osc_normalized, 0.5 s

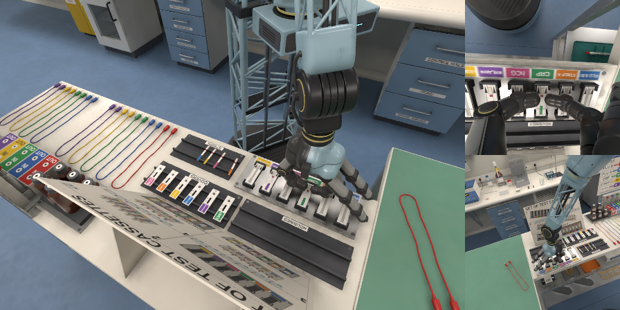R 557 -256 24, 6 5 -100, 79 61 8, 7, tips 0 -16 158, 30 125 157, 0 14 160, -30 124 157. Camera 818 -538 565, -62 22 -75, 40 92 -5

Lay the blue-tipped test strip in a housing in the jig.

[-0.100, -0.076, 0.144, 0.000, 0.000, 0.000, 0.91, 0.000, 0.000, 0.000, 0.000, 0.000, 0.000, 0.000, 0.000, 0.000, 0.000, 0.000, 0.000]
